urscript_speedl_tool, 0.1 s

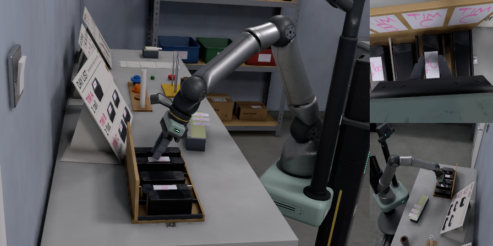R -40 600 1259, -43 90 -7, -16 0 99, 28. Base. Camera 1472, 3 37 93, 100 -8 0

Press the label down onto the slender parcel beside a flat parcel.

speedl(in_tool([0.024, -0.002, 0.047, 0.00, 0.00, 0.00]), a=5)
rq_move(203)
set_base([0.000, 0.000, 0.00])
